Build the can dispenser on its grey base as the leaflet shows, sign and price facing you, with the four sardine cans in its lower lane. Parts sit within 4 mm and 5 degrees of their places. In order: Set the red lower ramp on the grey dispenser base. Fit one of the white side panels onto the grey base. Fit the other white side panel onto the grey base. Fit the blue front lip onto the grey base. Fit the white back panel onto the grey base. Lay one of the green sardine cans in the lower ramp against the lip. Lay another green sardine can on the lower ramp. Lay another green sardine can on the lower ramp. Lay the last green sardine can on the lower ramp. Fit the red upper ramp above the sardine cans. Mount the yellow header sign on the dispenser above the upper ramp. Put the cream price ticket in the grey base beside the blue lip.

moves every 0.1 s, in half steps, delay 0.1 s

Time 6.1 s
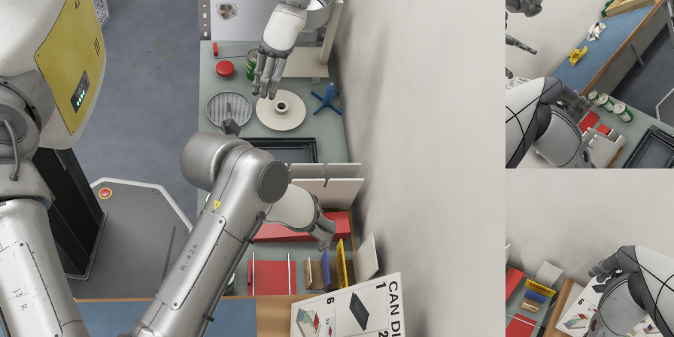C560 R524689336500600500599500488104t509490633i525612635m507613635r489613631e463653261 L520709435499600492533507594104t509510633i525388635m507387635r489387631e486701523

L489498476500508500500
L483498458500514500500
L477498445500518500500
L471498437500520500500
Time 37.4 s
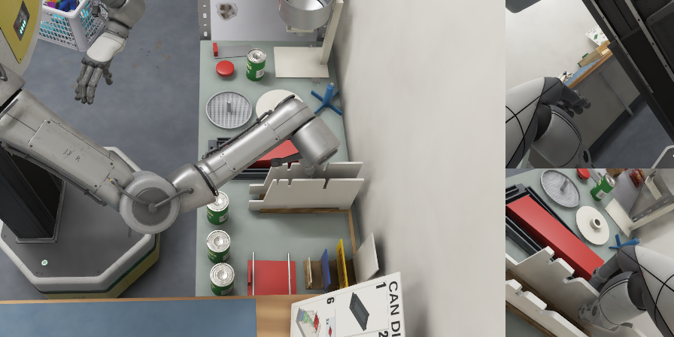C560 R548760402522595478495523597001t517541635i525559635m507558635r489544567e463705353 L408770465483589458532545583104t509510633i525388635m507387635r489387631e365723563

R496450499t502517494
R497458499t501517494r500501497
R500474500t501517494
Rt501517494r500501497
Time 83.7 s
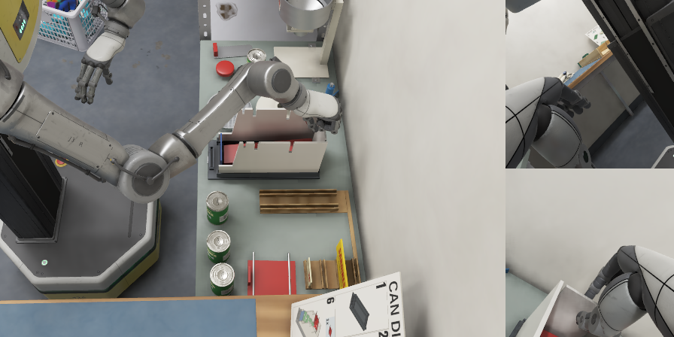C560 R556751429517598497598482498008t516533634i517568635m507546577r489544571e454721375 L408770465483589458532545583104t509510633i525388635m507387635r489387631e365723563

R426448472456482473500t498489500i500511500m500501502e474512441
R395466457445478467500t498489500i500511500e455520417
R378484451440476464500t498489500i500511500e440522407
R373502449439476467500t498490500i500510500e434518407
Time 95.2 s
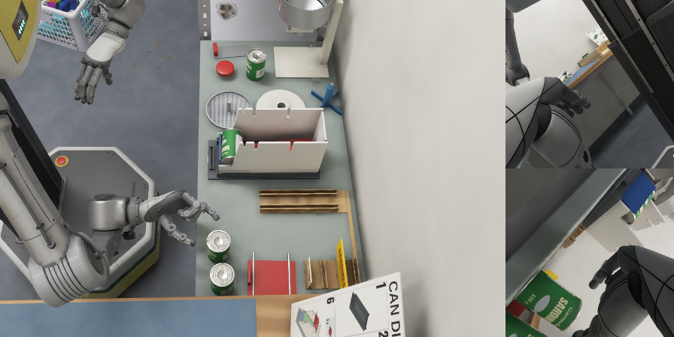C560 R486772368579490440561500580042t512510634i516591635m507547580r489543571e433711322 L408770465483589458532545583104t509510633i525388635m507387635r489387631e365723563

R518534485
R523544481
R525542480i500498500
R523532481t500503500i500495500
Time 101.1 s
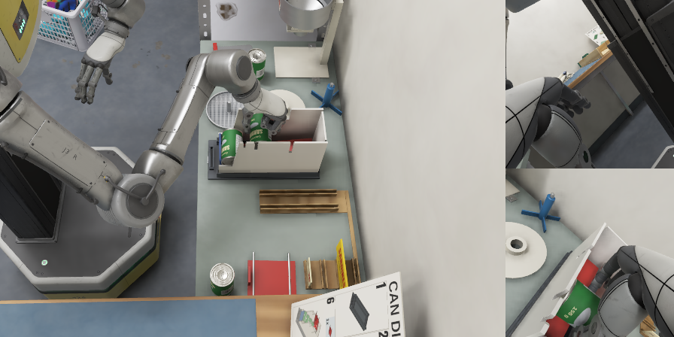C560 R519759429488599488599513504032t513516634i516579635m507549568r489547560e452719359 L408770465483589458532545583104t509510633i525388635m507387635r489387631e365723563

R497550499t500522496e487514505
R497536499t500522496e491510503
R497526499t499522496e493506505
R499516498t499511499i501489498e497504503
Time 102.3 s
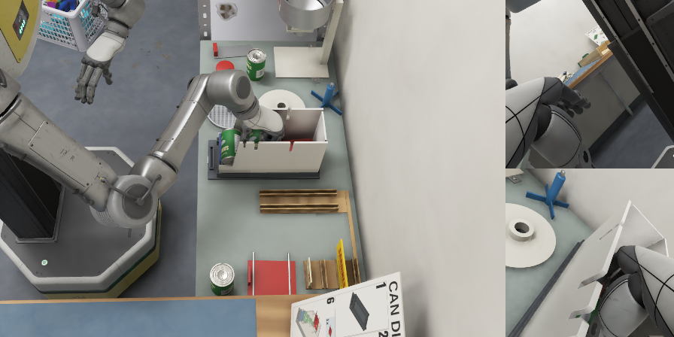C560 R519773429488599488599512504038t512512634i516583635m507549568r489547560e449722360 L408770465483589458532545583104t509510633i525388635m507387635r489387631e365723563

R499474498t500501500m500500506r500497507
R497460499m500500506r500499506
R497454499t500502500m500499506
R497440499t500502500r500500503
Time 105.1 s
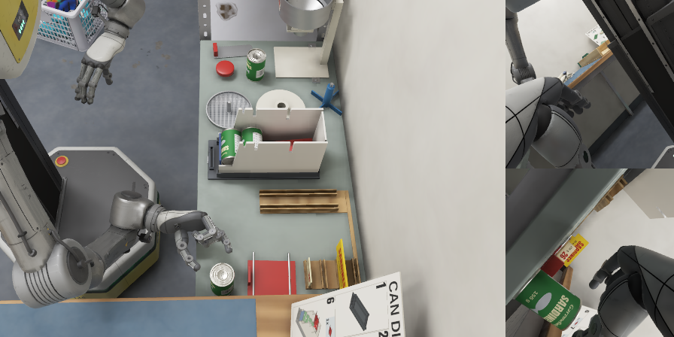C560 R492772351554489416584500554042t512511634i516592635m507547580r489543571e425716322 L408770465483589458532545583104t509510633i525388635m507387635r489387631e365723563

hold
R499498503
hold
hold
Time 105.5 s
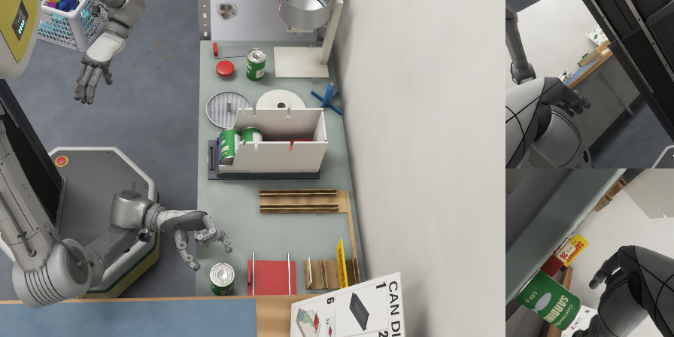C560 R492772352554489416584500554042t512511634i516592635m507547580r489543571e425716322 L408770465483589458532545583104t509510633i525388635m507387635r489387631e365723563

hold
R505516490
R513534478
R517544470
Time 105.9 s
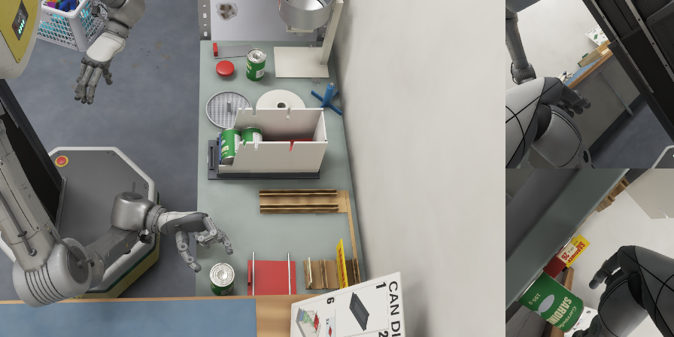C560 R493774350554489416584500554042t512511634i516592635m507547580r489543571e425716322 L408770465483589458532545583104t509510633i525388635m507387635r489387631e365723563

R517544470501500502500i500497500
R514534474t500503500i500494500
R511520479
R508508486i500495500
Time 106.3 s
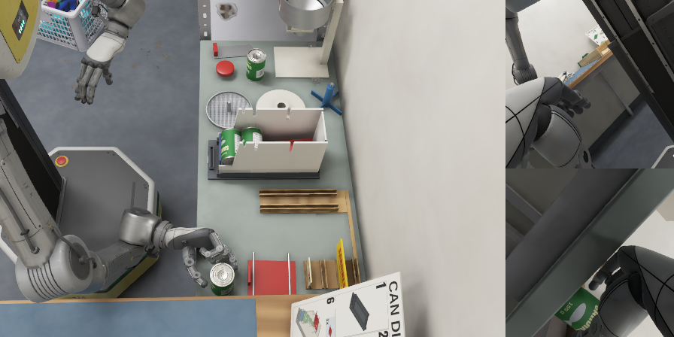C560 R496782344554489416584500554039t512512634i516587635m507547580r489543571e425719325 L408770465483589458532545583104t509510633i525388635m507387635r489387631e365723563

Rt500502500i500495500
Rt500502500i500495500
Rt500502500i500495500
Rt500502500i500501500
Ri501497500
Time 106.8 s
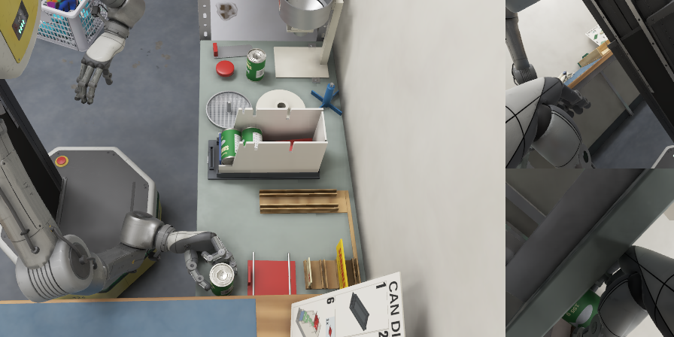C560 R497783343554490416584500554034t513514634i516582635m507547580r489543571e425719325 L408770465483589458532545583104t509510633i525388635m507387635r489387631e365723563

Rt500510499i501489498m500500498r500500498
Rt501518498i502481497m500500496r500500497
Rt501521497i502479496r500500497
Rt501523496i502479495m500500497r500500497
R498496501t502524496m500500497r500500497
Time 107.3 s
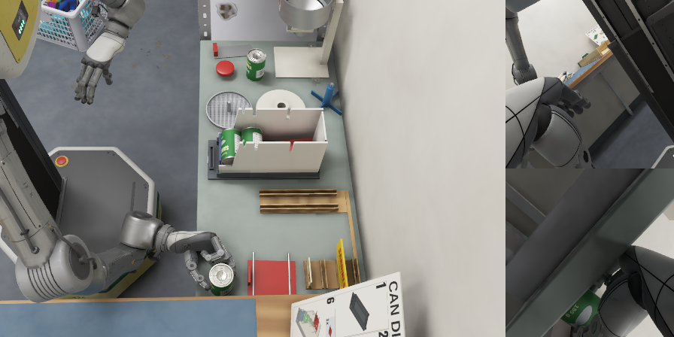C560 R497783343554490416584500554032t513515634i516579635m507547576r489543568e425719325 L408770465483589458532545583104t509510633i525388635m507387635r489387631e365723563

R498482501t502524496m500500497r500500497
R499464503503502501500t502523496i503479495m500500497r500500497
R507440512512504504500t502523496m500500497r500501497e514464469
R514422527522506507500t502523496m500500497r500501497e520458467
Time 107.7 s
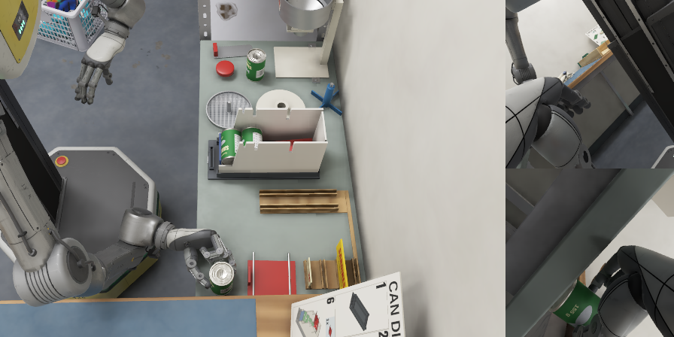C560 R497779344553492416585500553031t513515634i516579635m507547573r489544564e425717323 L408770465483589458532545583104t509510633i525388635m507387635r489387631e365723563

R528408547529510511500t501523496m500500497r500501497e525460476
R537402567535514515500t502523496m500501497r500501498e531470491
R545404582540516515500t502523496e538482510
R546410590542516515500t502523496r500502499e544494527
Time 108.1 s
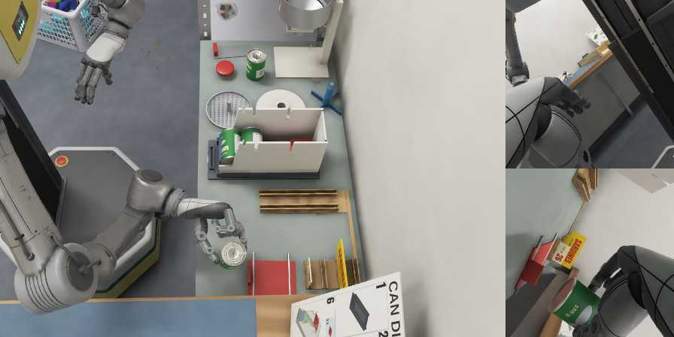C560 R504761354546517413589497546032t513516634i517579635m507548569r489545561e430708318 L408770465483589458532545583104t509510633i525388635m507387635r489387631e365723563

R545420594542514515500t502523496m500501499e549504542
R546426598542514517500t502523496e556510554
R545432601544514516500t502523496e558514566
R544438603544516516500t502523496e560514576
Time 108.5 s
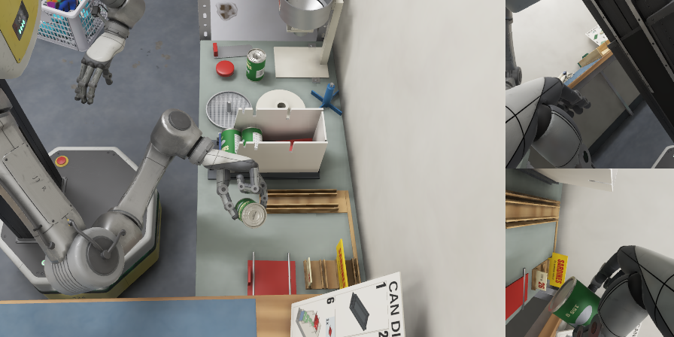C560 R513746374532548418594495534032t513516634i517579635m507549568r489547560e440709325 L408770465483589458532545583104t509510633i525388635m507387635r489387631e365723563

R543444606546516515500t502523496e559512585
R543448606547516517500t502523496e554510591
R542454608549516516500t502523496e550508595
R540460609551516518500t502523496e544506597
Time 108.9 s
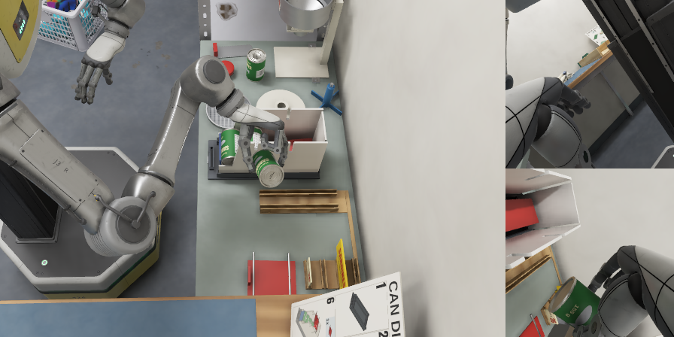C560 R522737397515576437598498521032t513516634i517579635m507549568r489547560e452711343 L408770465483589458532545583104t509510633i525388635m507387635r489387631e365723563

R536472610554516519500t502523496e535508596
R533484607554516519500t502523496e525508591
R527502590553516517500t502523496
R521516569548514514500t502523496
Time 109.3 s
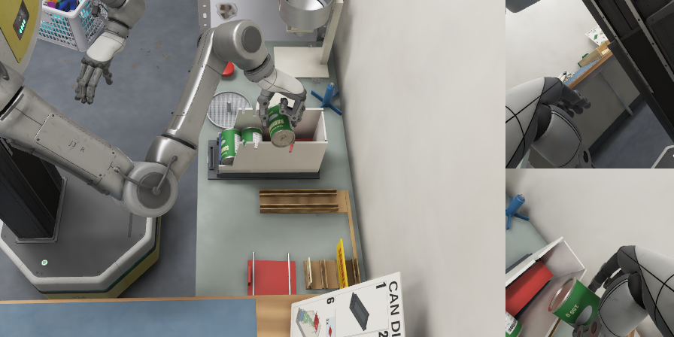C560 R529733421497595469599507509032t513516634i517579635m507549568r489547560e460713363 L408770465483589458532545583104t509510633i525388635m507387635r489387631e365723563

R510528535531510510500t502523496
R503528509516504503500t503523496
R499518498506502500500t503523496
R499506496t503523496
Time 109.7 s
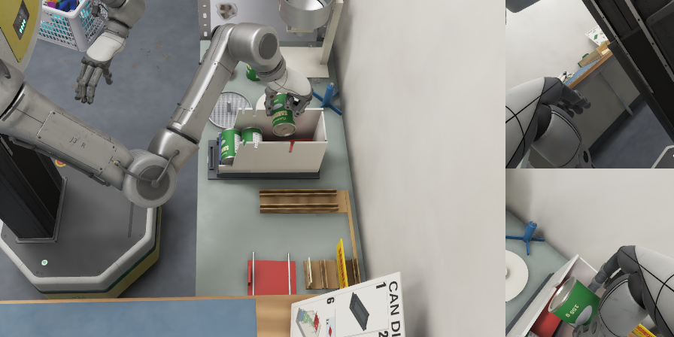C560 R531739430489599489599512505032t513516634i517579635m507549568r489547560e458716370 L408770465483589458532545583104t509510633i525388635m507387635r489387631e365723563

Rt503523496
Rt503523496
Rt503523496
Rt503523496
R496498495t503523496
Rt503523496
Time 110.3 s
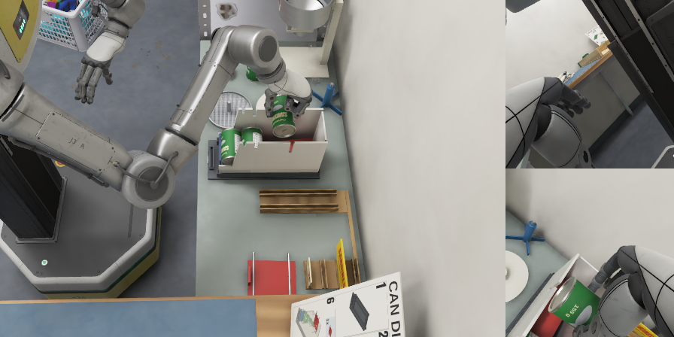C560 R531739429489599490599512505032t513516634i517579635m507549568r489547560e458717370 L408770465483589458532545583104t509510633i525388635m507387635r489387631e365723563

Rt503523496
R499496498
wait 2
R499506498498502501500
R502514499496502501500
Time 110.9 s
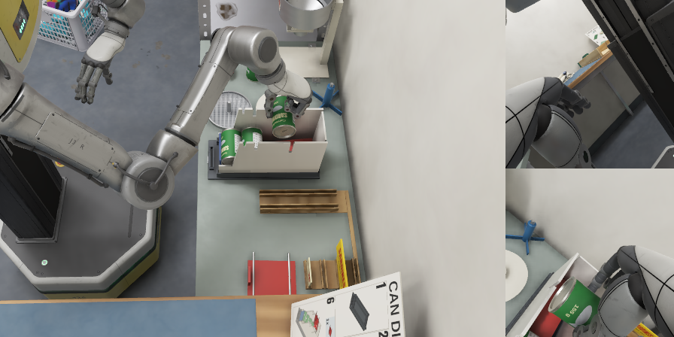C560 R531739429489599489599512505032t513516634i517579635m507549568r489547560e457717370 L408770465483589458532545583104t509510633i525388635m507387635r489387631e365723563

R503522501
R500526500
R497536499
R497546497
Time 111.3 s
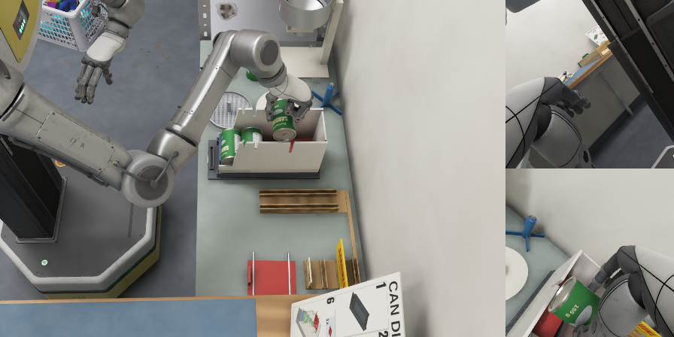C560 R532744429488599488599513504032t513516634i517579635m507549568r489547560e457718371 L408770465483589458532545583104t509510633i525388635m507387635r489387631e365723563

R497556497
R497564499
R497566499e485514499
R497566499e487512498
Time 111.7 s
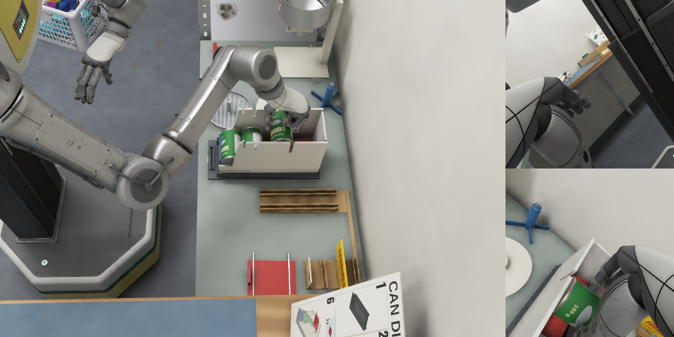C560 R532756429488598488599513504032t513516634i517579635m507549568r489547560e453721371 L408770465483589458532545583104t509510633i525388635m507387635r489387631e365723563

R499550498
R497538499
R497526499
R497520499t503518498i501484497
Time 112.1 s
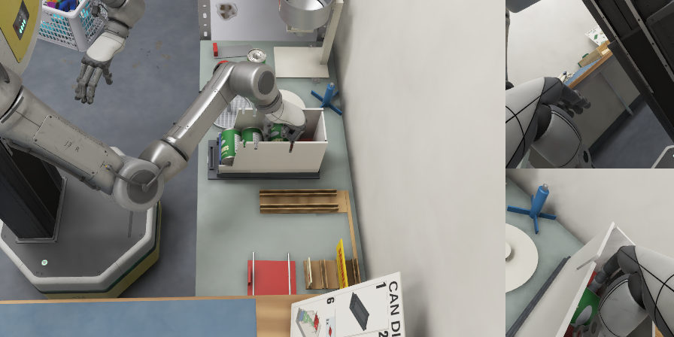C560 R532768429488599488599513504032t513516634i517579635m507549568r489547560e451723371 L408770465483589458532545583104t509510633i525388635m507387635r489387631e365723563

R502510499t501506499i500495499
Rt500499500i500501500
hold
hold
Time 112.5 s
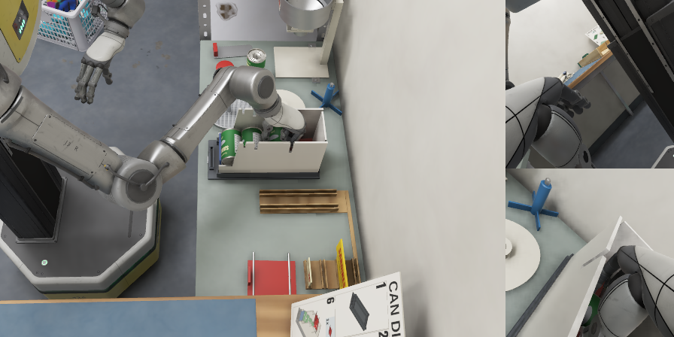C560 R532771429488599488599512504034t513514634i516580635m507549568r489547560e450724372 L408770465483589458532545583104t509510633i525388635m507387635r489387631e365723563

Rt500501500i500501500
R499498498t500498500i500503500
Rt499497500i500507500m500499504r500499503
Ri500507500m500498507r500499505
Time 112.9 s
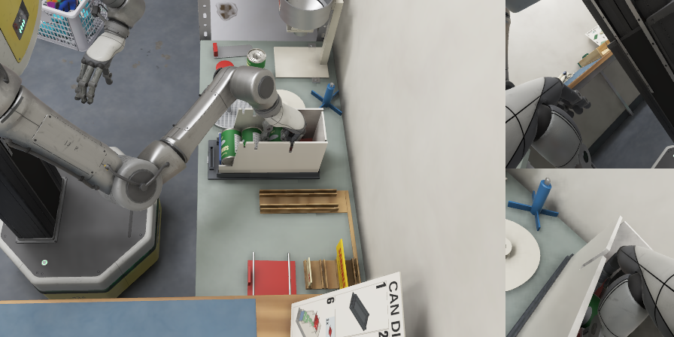C560 R532771429488599488599512504038t512512634i517582635m507549568r489547560e450724372 L408770465483589458532545583104t509510633i525388635m507387635r489387631e365723563

Rm500498508r500499506
Rt500501500m500499508r500499506
R499494498r500499505
R499482498r500498504
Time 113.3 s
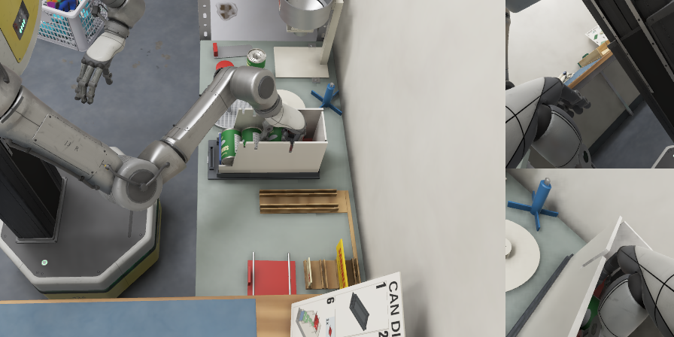C560 R532771429488599488599512504041t512510634i517588635m507546578r489545568e450724372 L408770465483589458532545583104t509510633i525388635m507387635r489387631e365723563

R497466499m500501502
R497454499
R497444499t500501500r500500501
R497424499t500502500
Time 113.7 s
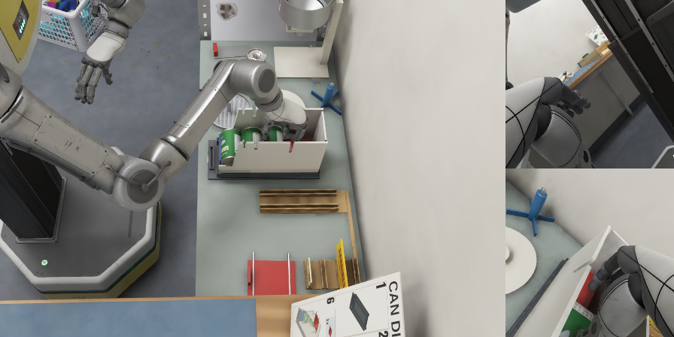C560 R532763429488599488599512504041t512511634i517588635m507547580r489543571e451723371 L408770465483589458532545583104t509510633i525388635m507387635r489387631e365723563

R500402500499498498500t500499500i500503500e530472495
R513386506504494492500e538464493
R527382516505486485500
R537386531509474478500
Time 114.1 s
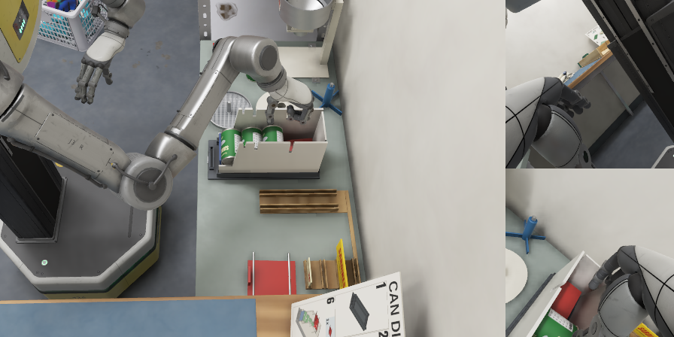C560 R534743430493599489599508507042t512510634i517591635m507547580r489544571e456718370 L408770465483589458532545583104t509510633i525388635m507387635r489387631e365723563

R543390548514464469500
R538400563519456465500
R527408575521450465500
R509418588526444465500
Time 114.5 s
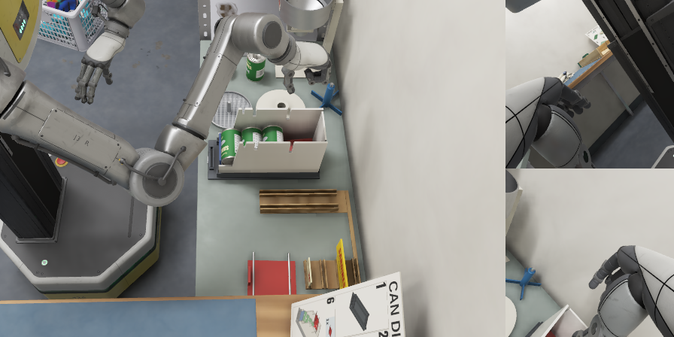C560 R544721442516599500593485533043t512510634i517591635m507547580r489544571e463711369 L408770465483589458532545583104t509510633i525388635m507387635r489387631e365723563

R493428596529440468500
R472436599532438471500e503492486
R455442597538438476500
R439450590544440480500
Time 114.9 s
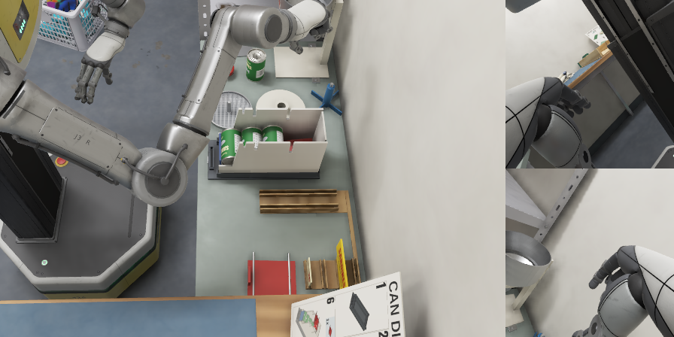C560 R542707463530591529566458562043t512510634i517591635m507547580r489544571e465708367 L408770465483589458532545583104t509510633i525388635m507387635r489387631e365723563

R427454586550444484500
R417456577556448490500
R415458565560452495500
R428464543558466502500
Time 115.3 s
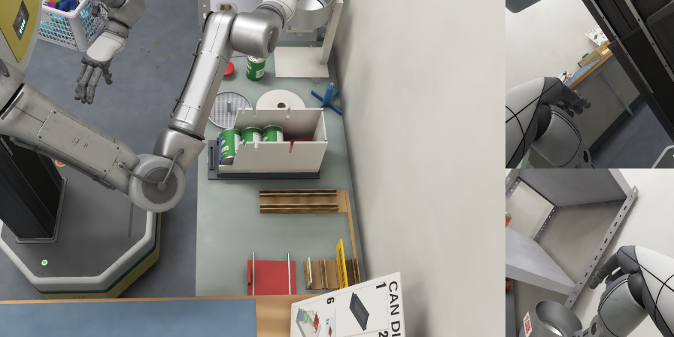C560 R526696483520570568535430562043t512510634i517591635m507547580r489544571e464709364 L408770465483589458532545583104t509510633i525388635m507387635r489387631e365723563

R444470527555478505500
R450474520555482510500
R460478508562492518500e542424463
R478486491568504528500e503494497
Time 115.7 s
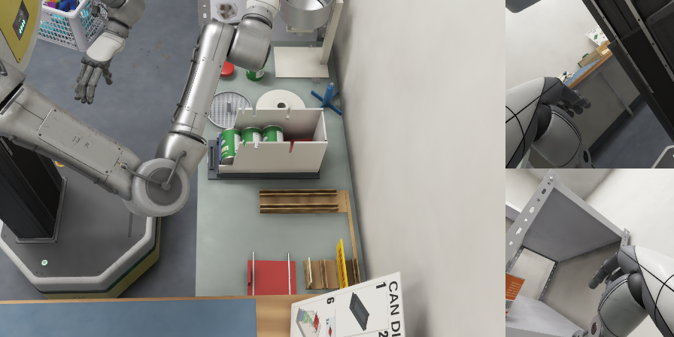C560 R515688490505539592529411535043t512510634i517591635m507547580r489544571e467702358 L408770465483589458532545583104t509510633i525388635m507387635r489387631e365723563

R484506487571512536500
R502528482566524542500
R515562477557534552500e401626562
R521588475547540558500e390616566
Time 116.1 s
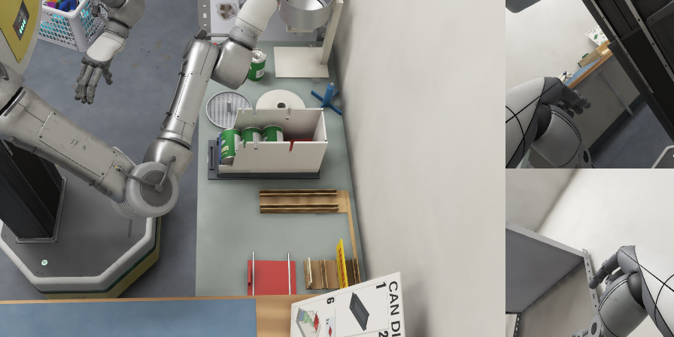C560 R514689488513494599554417488043t512510634i517591635m507547580r489544571e460712361 L408770465483589458532545583104t509510633i525388635m507387635r489387631e365723563

R518610479535540560500e386600567
R509624484524540559500e390582566
R497630492515536558500e400564560
R487630498507532555500e414548555
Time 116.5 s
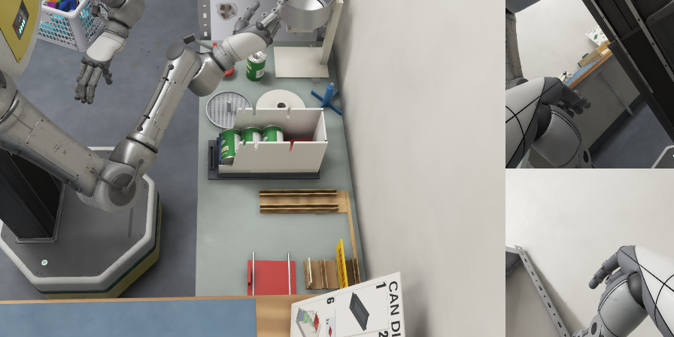C560 R519712483545485588573450454043t512510634i517591635m507547580r489544571e438733374 L408770465483589458532545583104t509510633i525388635m507387635r489387631e365723563

R476628504504526552500e424536549
R469624507501522549500e434526546
R462618512498518548500e442520545
R457614518496516546500e449514546
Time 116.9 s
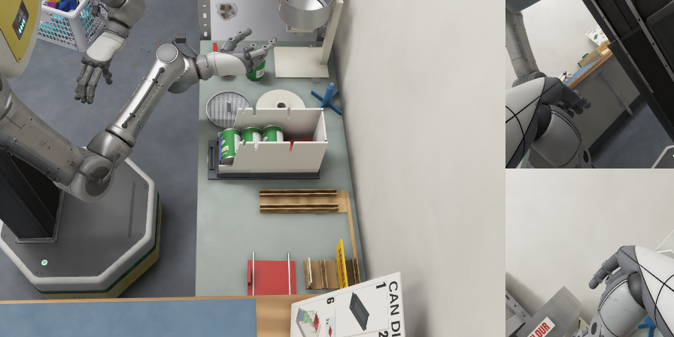C560 R515739484563502578577480439043t512510634i517591635m507547580r489544571e421741384 L408770465483589458532545583104t509510633i525388635m507387635r489387631e365723563

R458606524497512539500e463508545
R465596528497508533500e498496535
R484572525497506520500e529488521
R502548516497502510500e543484514
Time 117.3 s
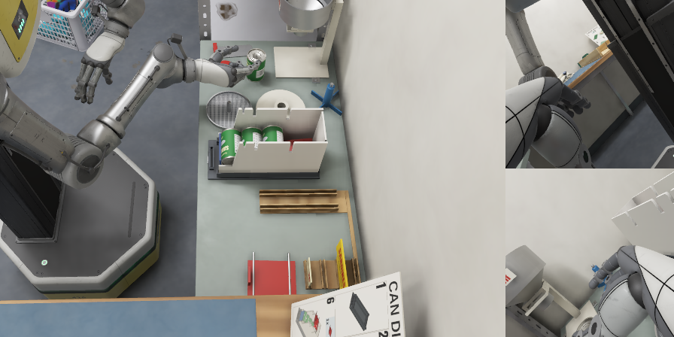C560 R507761490566520573574498433043t512510634i517591635m507547580r489544571e414743393 L408770465483589458532545583104t509510633i525388635m507387635r489387631e365723563

R505524509e532490507
hold
hold
hold
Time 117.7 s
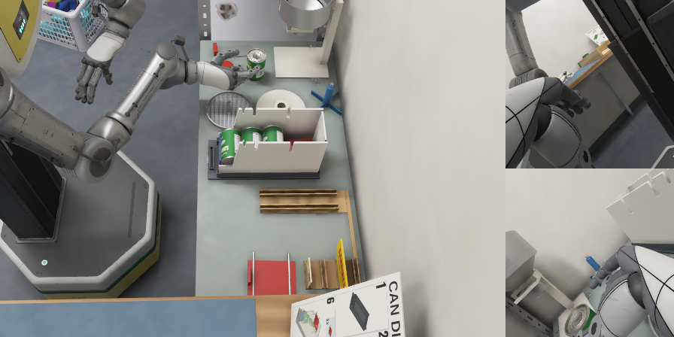C560 R508766491566522572574499433043t512510634i517591635m507547580r489544571e420741395 L408770465483589458532545583104t509510633i525388635m507387635r489387631e365723563

hold
hold
R501498497
R502498499
hold
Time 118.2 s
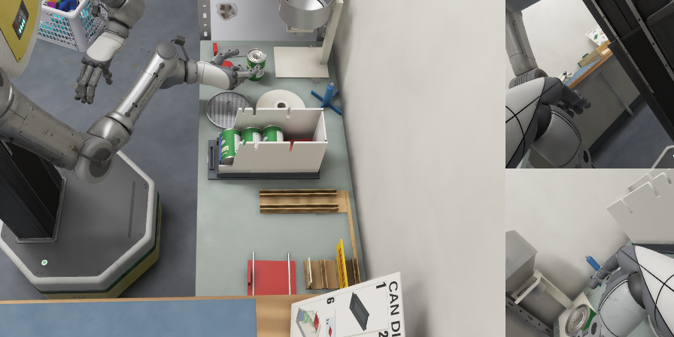C560 R508766491565523572574500433043t512510634i517591635m507547580r489544571e420740395 L408770465483589458532545583104t509510633i525388635m507387635r489387631e365723563

R497496499
hold
hold
R504514505e519492510
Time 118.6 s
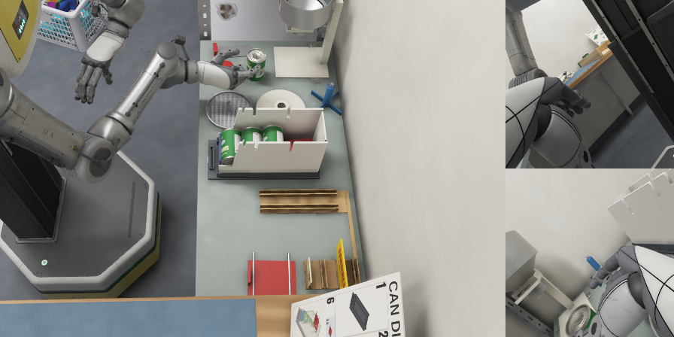C560 R508766491565523572574500433043t512510634i517591635m507547580r489544571e420740395 L408770465483589458532545583104t509510633i525388635m507387635r489387631e365723563

R509530512e535484519
R515542518e543478531
R515546518501502502500e540474539
R514542516e539474541
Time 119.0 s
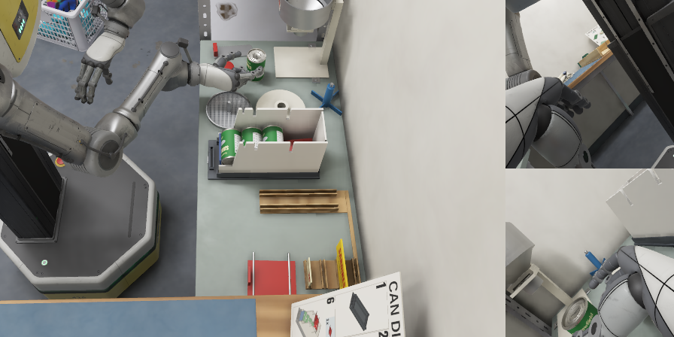C560 R510772494566522572574499433043t512510634i517591635m507547580r489544571e426738398 L408770465483589458532545583104t509510633i525388635m507387635r489387631e365723563

R512534515i500498500e533474539
R511526513t501503500i500495500e526476537
R511516513i500495500e519478536
R507508506i499495500
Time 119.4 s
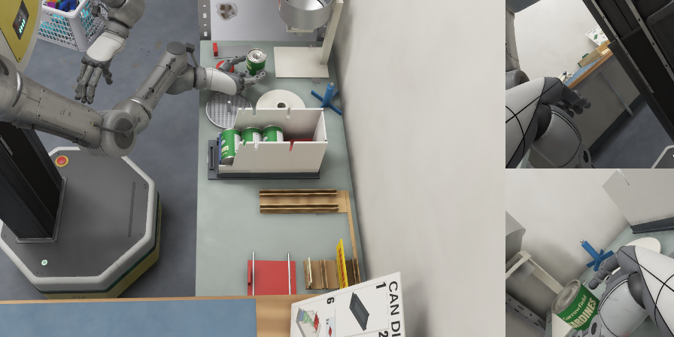C560 R513780498566522572574500432042t512510634i517589635m507547580r489544571e432733407 L408770465483589458532545583104t509510633i525388635m507387635r489387631e365723563

Rt500502500i499495500
Rt501502500i500495500
R499498498t500502500i500495500
Rt500502500i501500500
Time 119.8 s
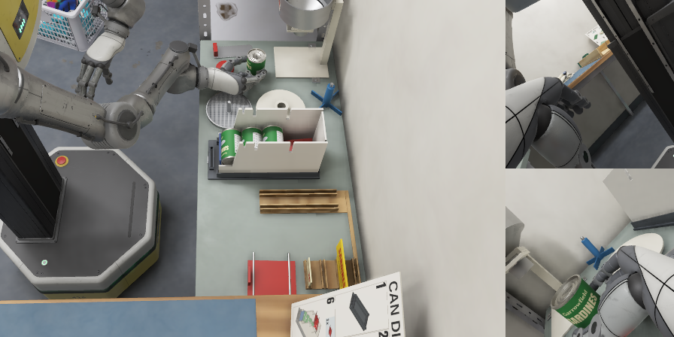C560 R514781499566522572574500432036t513514634i516584635m507547580r489544571e434731409 L408770465483589458532545583104t509510633i525388635m507387635r489387631e365723563

Rt500498500i500501500
Rt500506500i501492499m500500499r500500499
Rt501514498i502483497m500500496r500500497
Rt501521497i502477495
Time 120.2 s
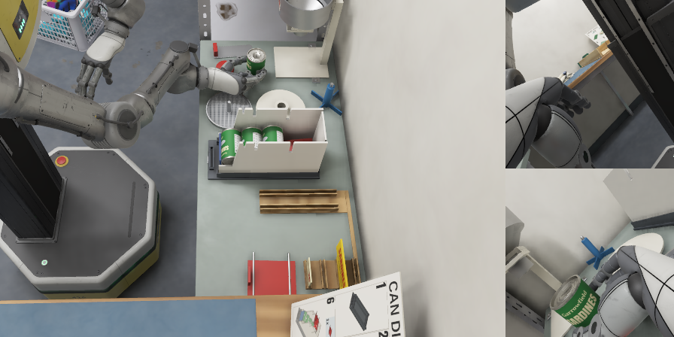C560 R515781499566523572574500432033t513515634i517580635m507547579r489544570e434731409 L408770465483589458532545583104t509510633i525388635m507387635r489387631e365723563

Rt501521497i502480496m500500497r500500497
Rt501522496i502478495m500500497r500500497
Rt501522496m500500497r500500497
Rt501522496m500500497r500500497
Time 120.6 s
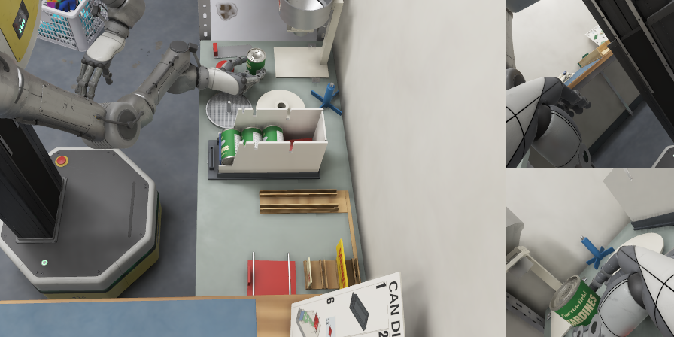C560 R515781499566523572574500432032t513516634i516580635m507548575r489544567e434731409 L408770465483589458532545583104t509510633i525388635m507387635r489387631e365723563

R497496497t501522496m500500497r500501497
Rt501522496m500500497r500501497
R497498499t501522496m500500497r500501497
R497498499t501522496m500500497r500501497
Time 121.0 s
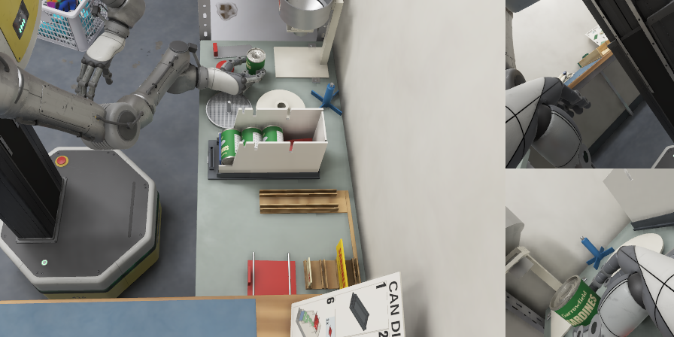C560 R514781498566523572574500432032t513516634i516580635m507548571r489545563e434731409 L408770465483589458532545583104t509510633i525388635m507387635r489387631e365723563

Rt501522496m500501497
R499488498t501522496r500501499e511496494
R499472498502498499500t501522496r500501499e524492485
R502452506506492498500t501522496e545484471
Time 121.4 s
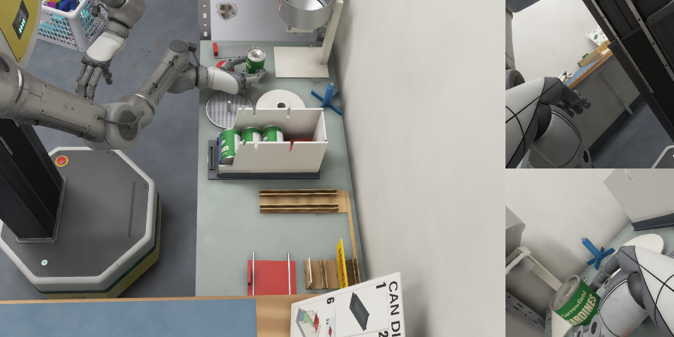C560 R514780499566523572574500432032t513516634i516580635m507549568r489546561e434731409 L408770465483589458532545583104t509510633i525388635m507387635r489387631e365723563

R505430519512478493500t501522496e552478462
R505412532519462487500t501522496e554476448
R498396541524448483500t501522496e558472443
R483388542522438479500t501522496e564464436
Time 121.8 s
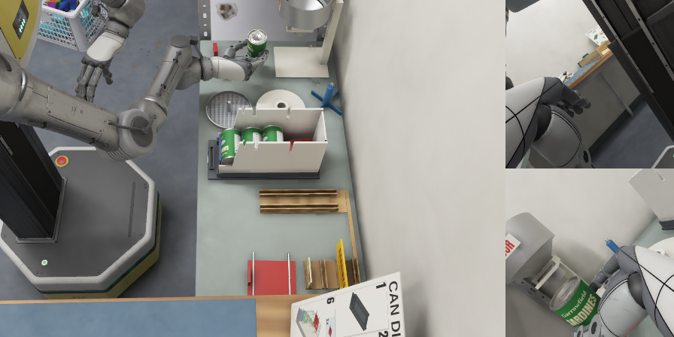C560 R515765504552511585585501448032t513516634i516580635m507549568r489546560e444727400 L408770465483589458532545583104t509510633i525388635m507387635r489387631e365723563

R468386540520430478500t501522496e567454437
R450394531514424480500t501522496e567446437
R431404521506420481500t500522496e565440438
R419420506492418479500t500522496e565432438
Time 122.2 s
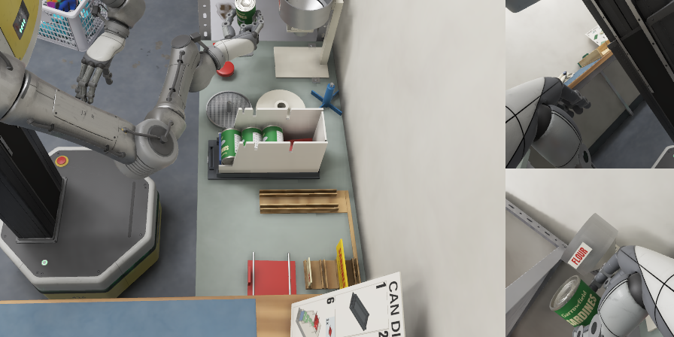C560 R505742513505496600600492494032t513516634i516580635m507549568r489546560e457718388 L408770465483589458532545583104t509510633i525388635m507387635r489387631e365723563

R414440491482420479500t500522496e562424441
R418462473469424479500t500522496e559416446
R424484455458432477500t500522496e561400452
R444502440448444474500t500522496e560388459
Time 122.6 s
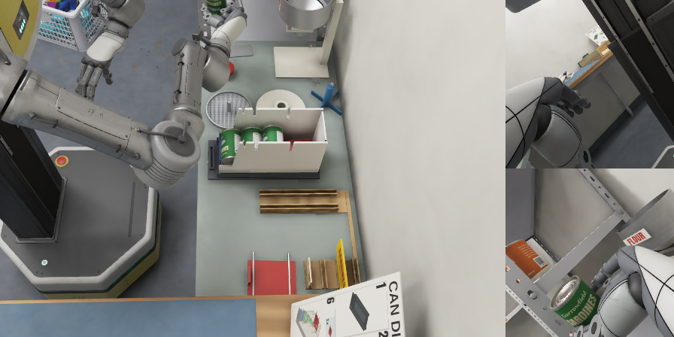C560 R486733510453515587586483549032t513516634i516580635m507549568r489546560e470703375 L408770465483589458532545583104t509510633i525388635m507387635r489387631e365723563

R468514429444458474500t500522496e530430453
R489520423442468474500t500522496e512456451
R510524411436480470500t500522496
R535518404434490465500t500522496
